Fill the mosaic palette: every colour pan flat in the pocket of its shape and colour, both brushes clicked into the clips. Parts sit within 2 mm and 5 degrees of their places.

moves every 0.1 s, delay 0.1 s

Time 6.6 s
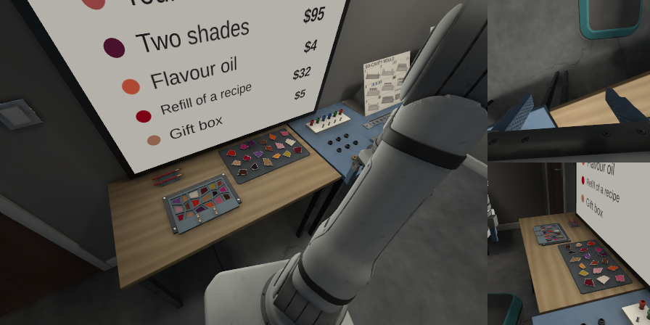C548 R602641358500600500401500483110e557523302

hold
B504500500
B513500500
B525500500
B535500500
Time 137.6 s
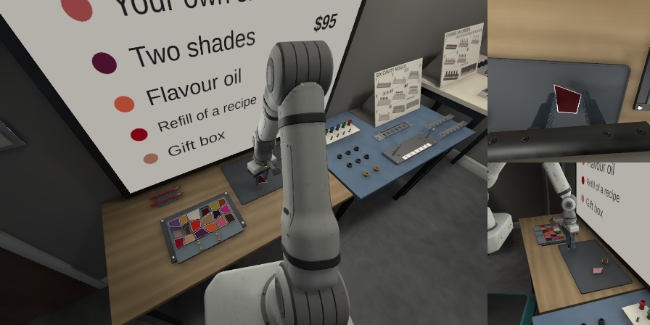C548 R513682385501600501411501454037e519541339

R437500467499539501500
R438500467500539501500
R438500467500539501500
R437500467500539501500
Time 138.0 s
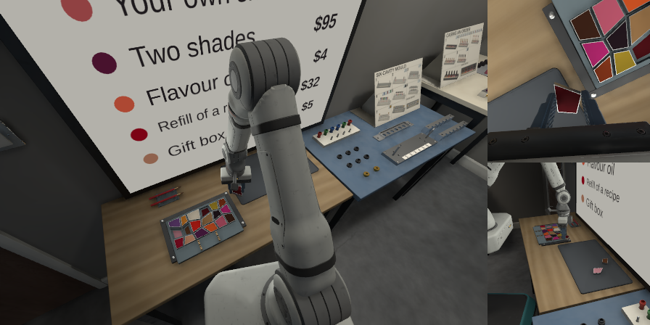C548 R491681373501600500400501499037e507540334

R440501469499539501500
R446504473499539501500
R459509479499535501500
R474515487500527500500
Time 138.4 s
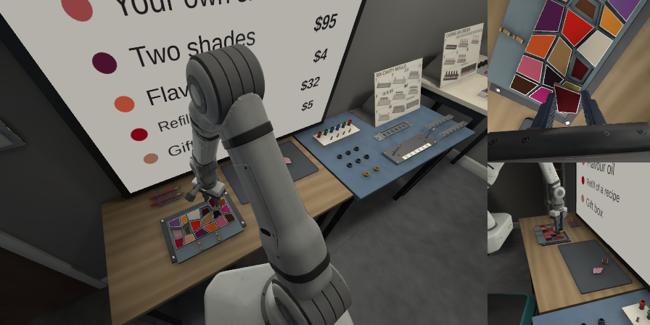C548 R466682359501600500417500556037e491541326

R488515495500518500500
R495508499
R499502500
hold
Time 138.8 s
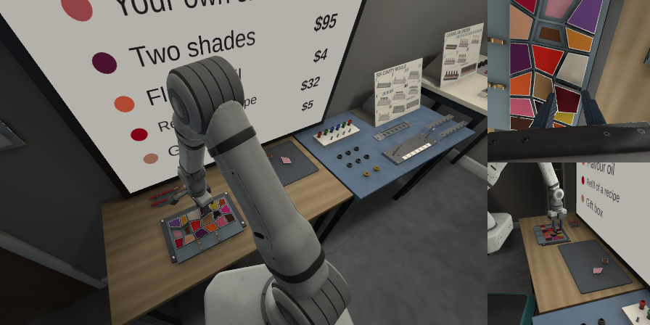C548 R461687357501600500431501573037e487544326

hold
R501503501
R501506500500500501500
R500507500
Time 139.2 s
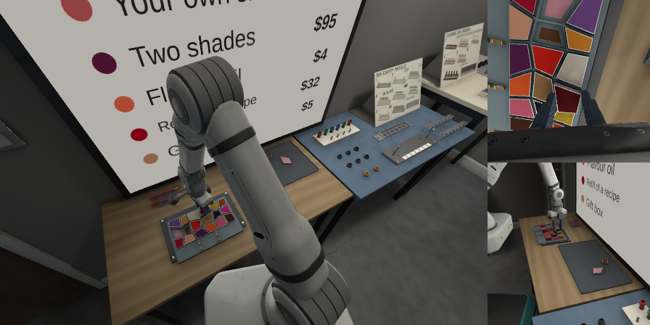C548 R461687357501600500431500572037e487545327

R500506500
R500504500
R500503500
R500502500
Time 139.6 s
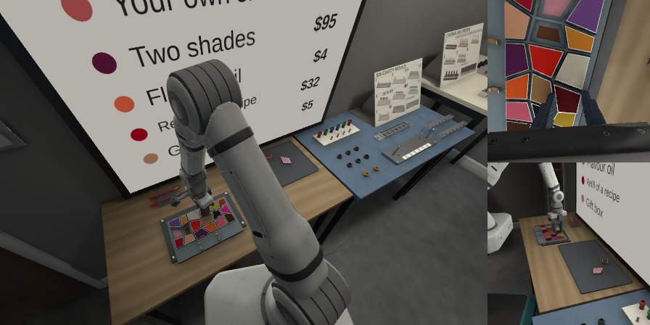C548 R461690357500600500431500572037e486546328

hold
hold
hold
R500500500500500500511
hold
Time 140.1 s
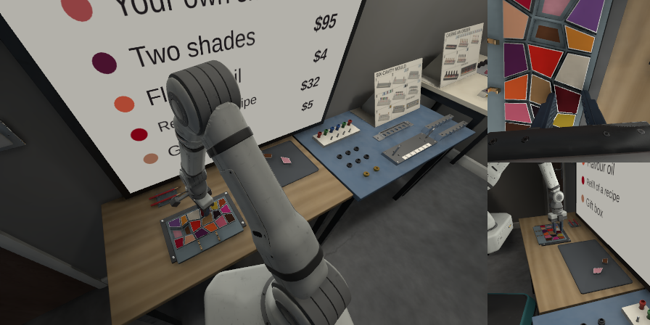C548 R461690357500600500431500572037e486547329

hold
hold
R500495500
R500488500
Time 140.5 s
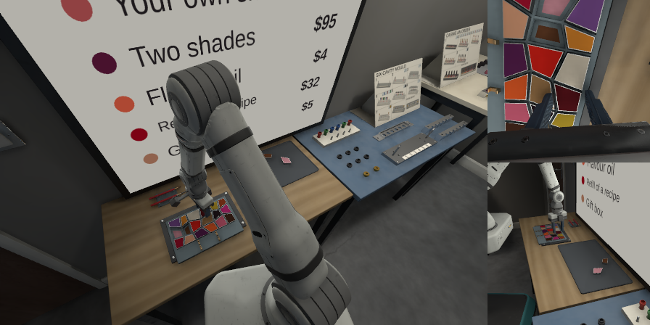C548 R461690357500600500431500573048e486546328

R505482504500498500500
R515479510500495500500
R529482521500491500500
R543488532500487500500
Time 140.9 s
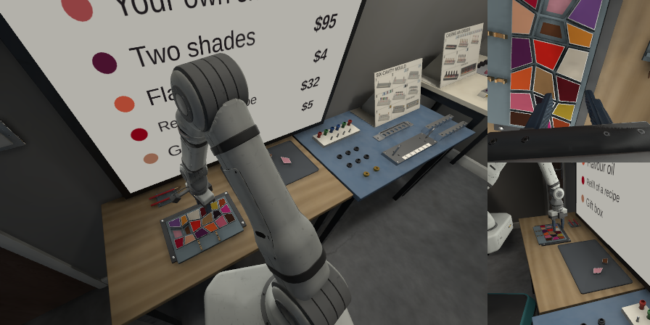C548 R465683360500600500428500569048e493541327

R552495539500484499500
R555498542500483499500
R556500542500483500500
R556500542500483500500
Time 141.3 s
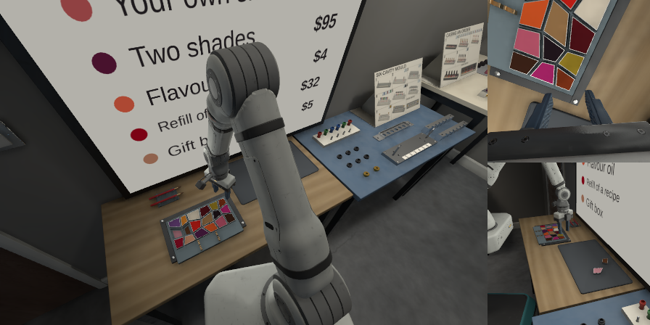C548 R482681373500600500416500555048e503541333

R556500543501483499500
R556500542501483499500
R556500542501484499500
R556500542500484500500
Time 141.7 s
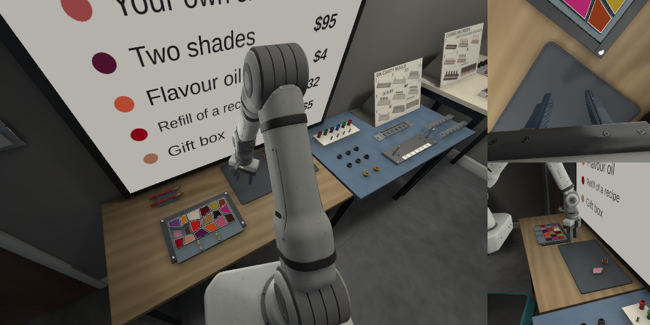C548 R504681390500600500406500533048e517544341

R556500542500483499500
R556500542500483499500
R556500542501483499500
R555500542501484500500
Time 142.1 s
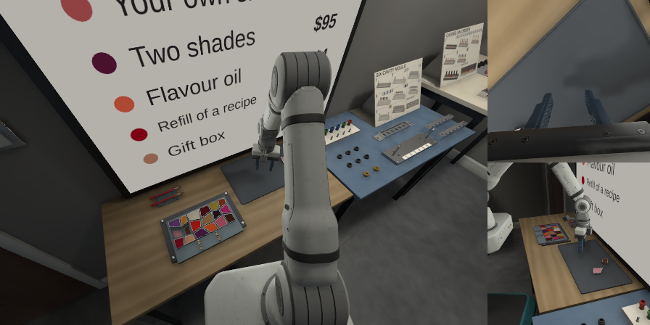C548 R527681406500600499401500511048e530550349

R552502539501484500500
R547505536500484499500
R536510527500485499500
R522516516500488499500
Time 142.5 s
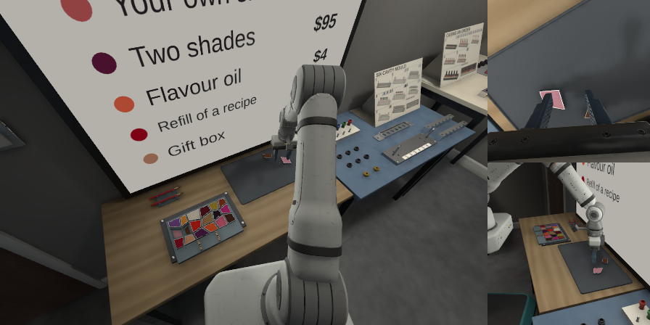C548 R548682422500600500401499488048e541559355

R509516507501492500500
hold
hold
hold
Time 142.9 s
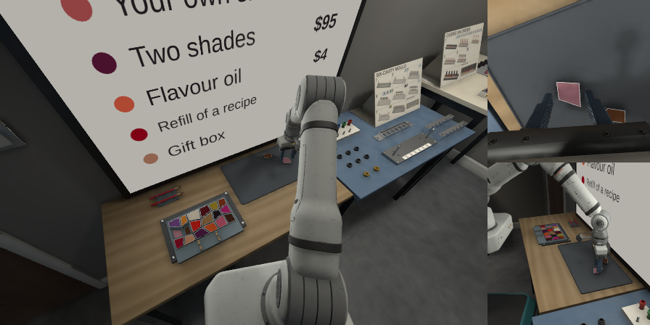C548 R554687427500600500403500476048e545565359

hold
R500505500
R500510499
R500512499
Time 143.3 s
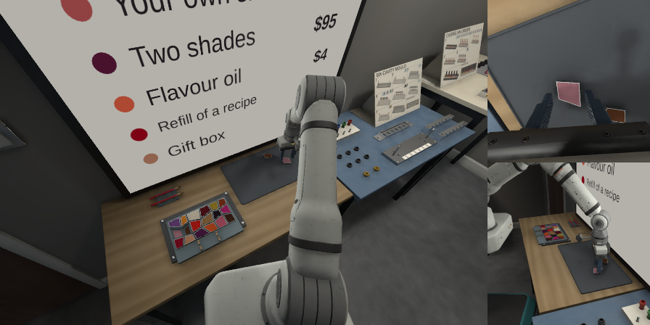C548 R554688427500600500403500476048e545566359

R500509500
R500505500
hold
R500500500
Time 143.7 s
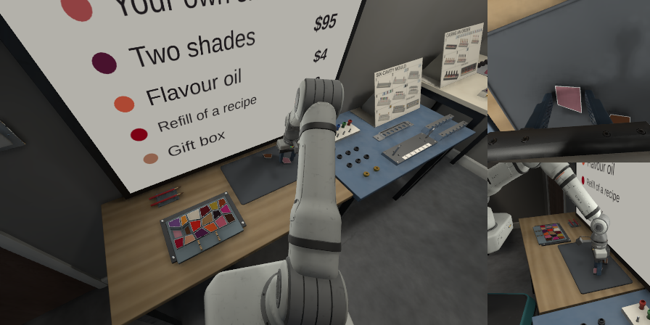C548 R554692427500600500403500476048e545568360

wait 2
R500500500500500500460
R500500500500500500460
R500500500500500500460
R500500499500500500460
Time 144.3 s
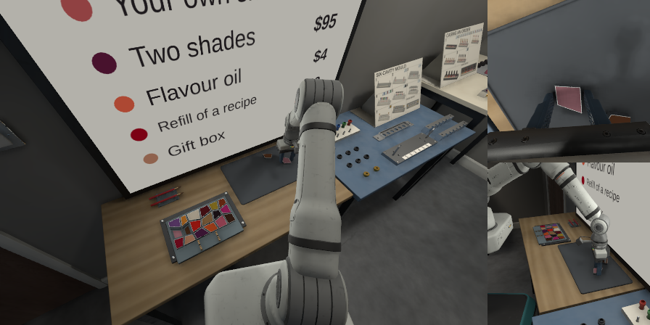C548 R554692427500600500403500476037e545568360

hold
hold
R500495500
R500487500
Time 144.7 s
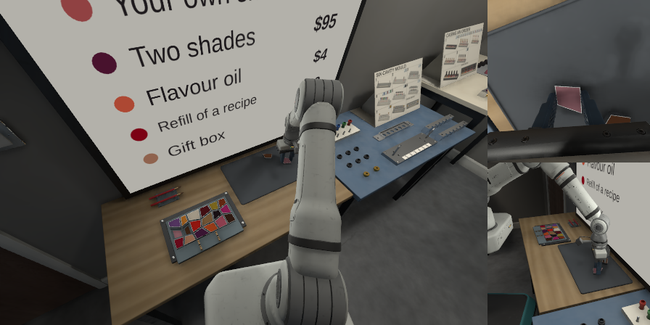C548 R554692426500600500403500476035e545568360

R495479496
R486476489500499500500
R472481477500498500500
R458488466500497500500
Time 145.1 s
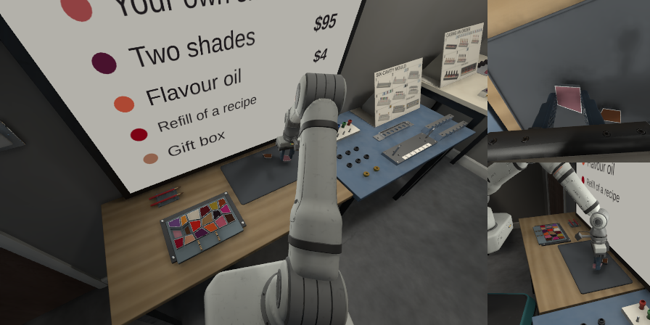C548 R551685425500600500403500476035e543562357

R448494458499497500500
R444497455499497500500
R444499455499497500500
R445500455500497500500
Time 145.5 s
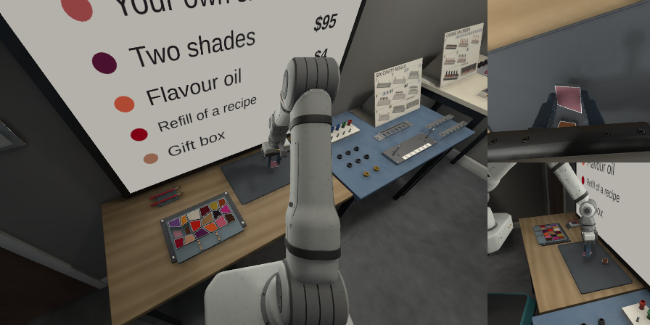C548 R533682410500600500404500472035e533551350

R445500456500496500500
R445500455500496501500
R445500455499497501500
R445500455499497501500
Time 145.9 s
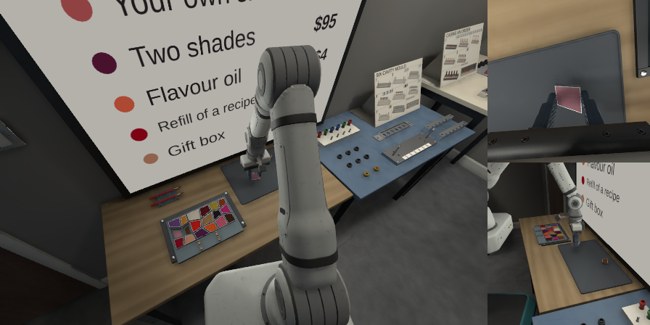C548 R510682392501600501406501467035e520544342

R444500456499497500500
R444500456500497500500
R444500456500497501500
R445500456500497501500
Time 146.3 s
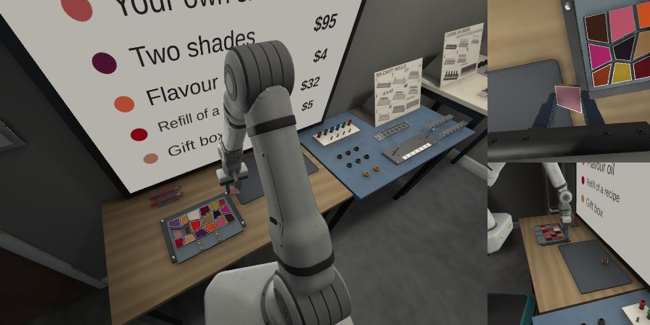C548 R488682374501600500407501463035e506541334

R445499456499497501500
R444499456499496501500
R444500456
R444501456500497500500
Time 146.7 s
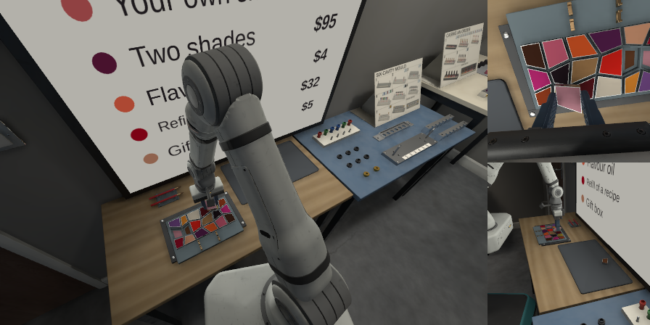C548 R466682356501600500409501459035e492539324

R447502458500497500500
R451504462499496500500
R463508471499497501500
R477515482499498501500
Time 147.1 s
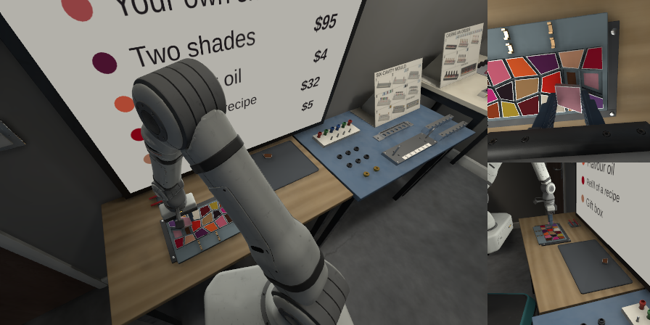C548 R445682339501600501411501455035e479541314

R489515492
R496509498
hold
hold
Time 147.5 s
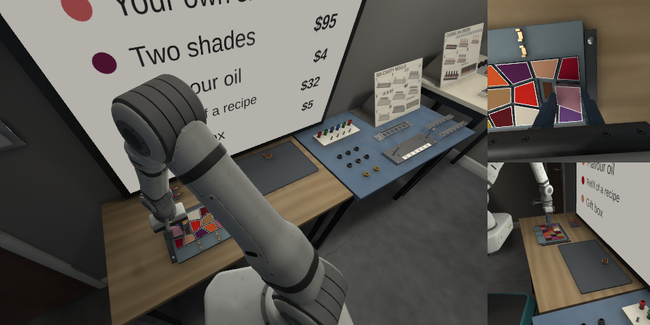C548 R439687334501600500411500454035e473545312

R499503501500499500500
R499506501
R500508500
R500507500
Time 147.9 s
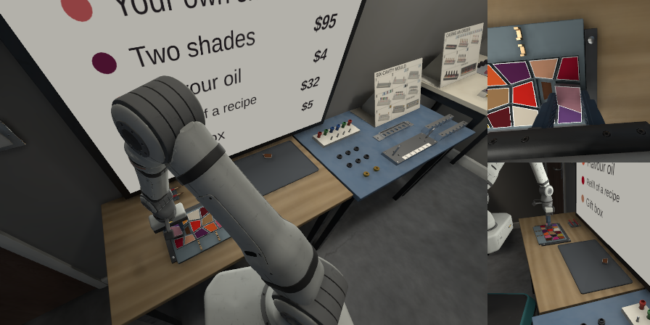C548 R439689335500600500412500453035e473546313

R501506500
R500504500
hold
R500501500
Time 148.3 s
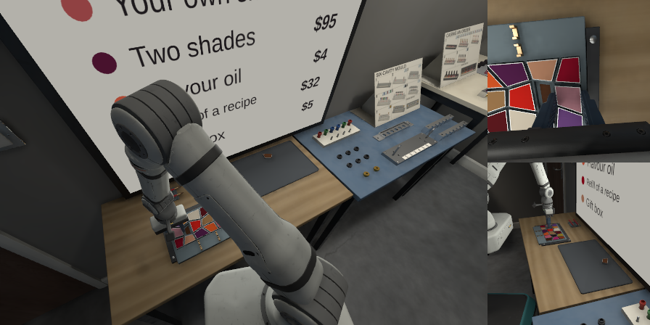C548 R439691335500600500412500453035e471548314

hold
hold
hold
R500500499500500500521
hold
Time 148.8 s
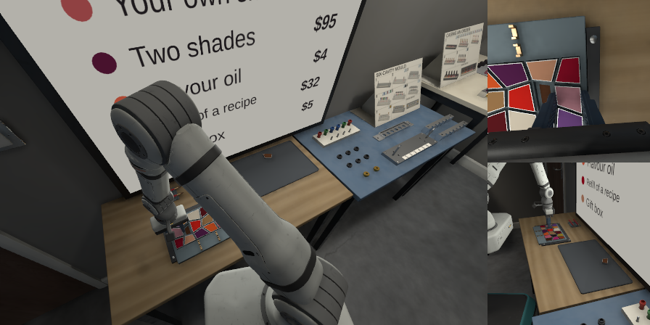C548 R439691335500600500412500453035e471548314

hold
hold
hold
hold
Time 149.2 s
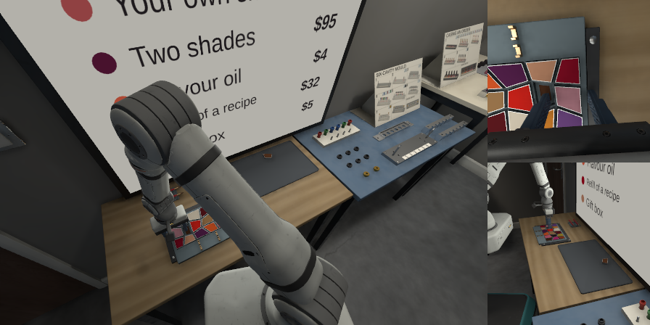C548 R439692334500600500412500453056e471548314

R500495500
R500488500
R504481504
R511477512500501500500
R522480524
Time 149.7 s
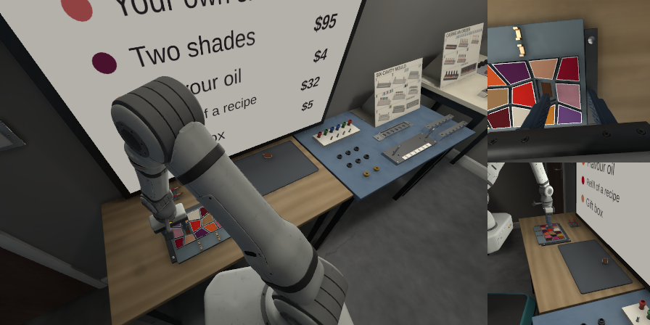C548 R439687335500600500412500453056e473545313

R534486537500502500500
R542493545
R545497549500502500500
R546499549
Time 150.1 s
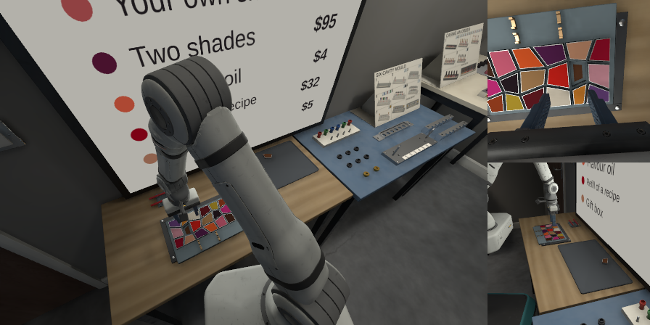C548 R453681350500600499411500455056e487541321

R546500550500502499500
R546500549
R545500549501502499500
R545501549
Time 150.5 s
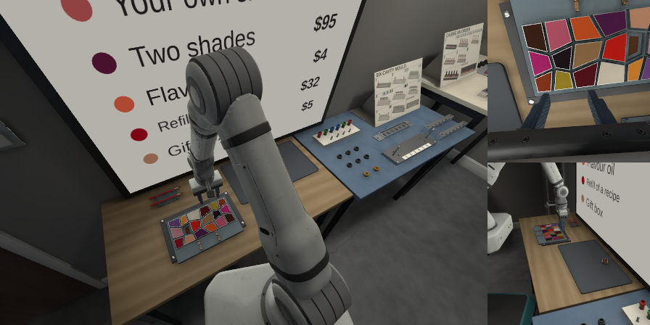C548 R472681370500600499410499457056e498542332

R545501550501502500500
R546500550
R546500549500502499500
R545500549501502499500
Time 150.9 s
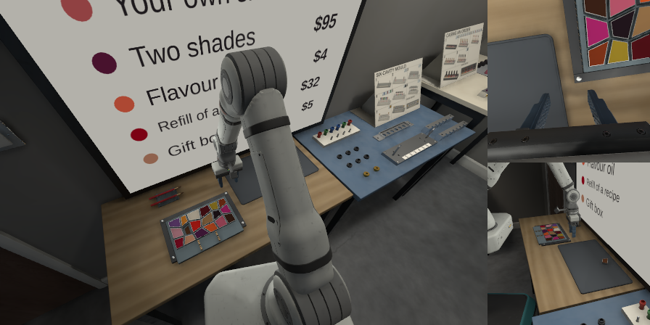C548 R488681387499600499409499459056e507545339

R545500549501502499500
R545500549501502500500
R546500549500502500500
R545500549500502500500
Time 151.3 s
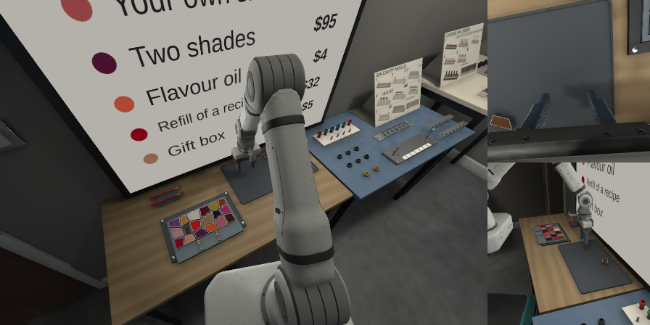C548 R506681407500600500408500461056e518551348

R545500549
R543502546501502499500
R539505542501502499500
R529510531
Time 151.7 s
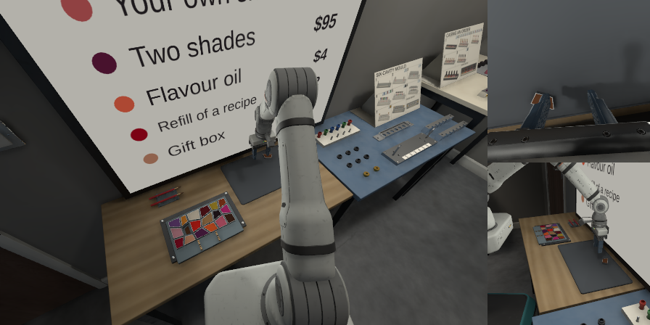C548 R526682428500600499407500464056e530564359

R517515518500501500500
R507515508
R501509503501501500500
hold
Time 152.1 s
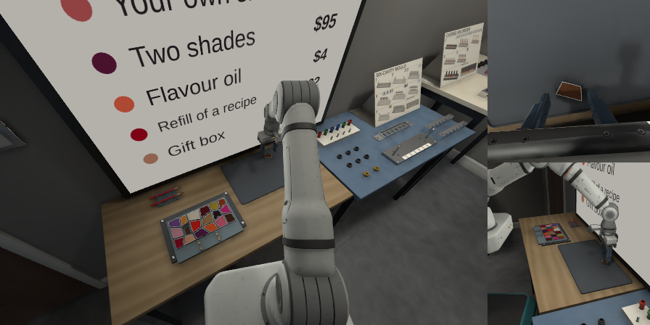C548 R532687435500600499406499465056e533570362

R500499499
hold
R500500500
R500504500
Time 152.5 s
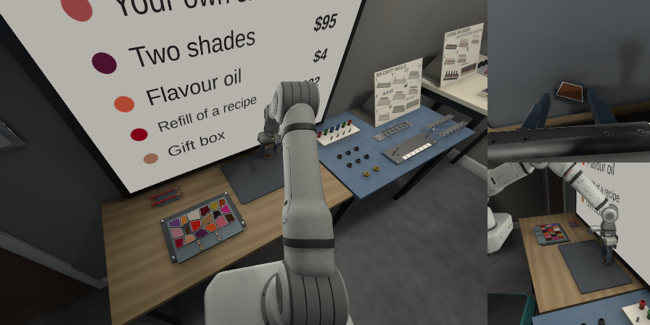C548 R532687435500600500406500466056e533570362

R500509500
R500511500
R500509499
hold
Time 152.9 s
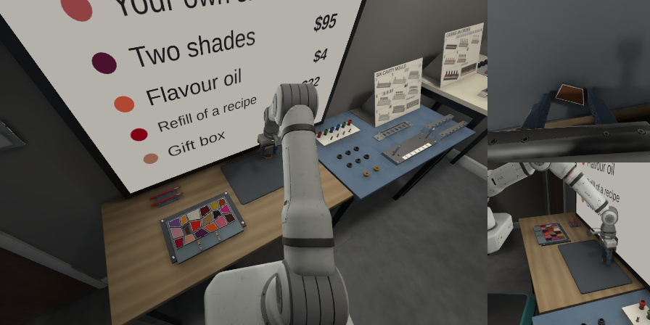C548 R532691435500600500406500466056e533573363

hold
R500500500
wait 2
R500499500500500500460
R500499500500500500460
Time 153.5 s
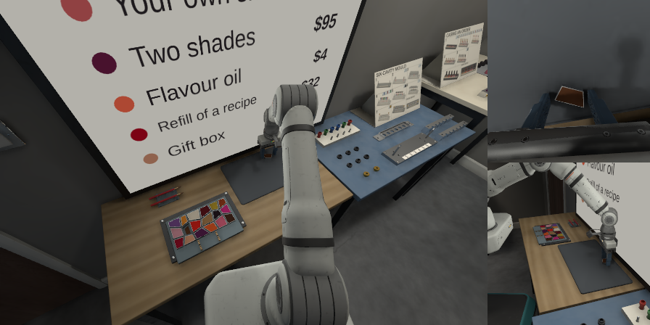C548 R532692435500600500406500466056e533573364

R500499500500500500460
R500500500500500500460
R500500500500500500490
R500500500500500500490
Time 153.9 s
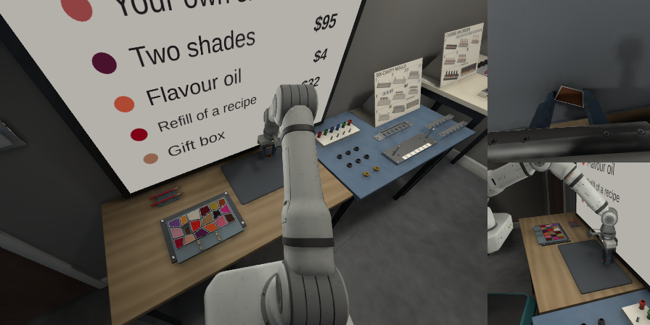C548 R532691435500600500406500466043e533573364

R500495500500500500490
R500487500
R496480495500502500500
R489477486500505500500
R477480474500509500500
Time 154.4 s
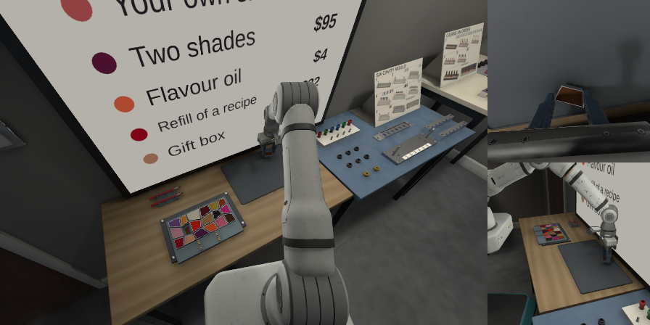C548 R532687435500600500406500467043e533570362

R465487460499512500500
R458494451499514500500
R456498447500515500500
R456499447500515500500
